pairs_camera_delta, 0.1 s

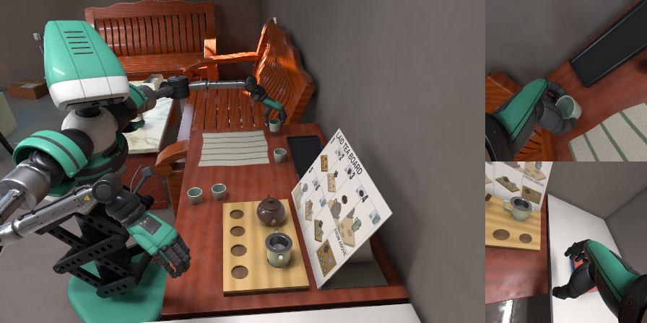R -173 227 799, 6 81 59, 89 22 -39, 74, tips 15 2 125, 21 91 126, 4 91 125, -12 92 121, -27 93 108. L 151 -180 1605, 4 83 55, -100 5 -1, 44, tips 15 -18 124, 21 -77 126, 4 -77 125, -12 -72 122, -28 -74 109. Base. Camera 803, -4 -84 -55

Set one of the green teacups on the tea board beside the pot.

R: position x=+0 y=+0 z=+0 grip=-1 thumb thumb_x=+0 thumb_y=+0 thumb_z=+0 index index_x=+0 index_y=+0 index_z=+0 middle middle_x=+0 middle_y=+1 middle_z=+0 ring ring_x=+0 ring_y=+0 ring_z=+0 little little_x=+0 little_y=+0 little_z=+0 | L: position x=-15 y=+19 z=-49 rotation rx=+0.1 ry=+2.3 rz=+1.4 grip=-15 thumb thumb_x=+0 thumb_y=-8 thumb_z=-1 index index_x=+0 index_y=+6 index_z=-1 middle middle_x=+0 middle_y=+2 middle_z=+0 ring ring_x=+0 ring_y=-1 ring_z=+0 little little_x=+0 little_y=+0 little_z=+0 | base forward=+0 left=+0 turn_left=+0.0
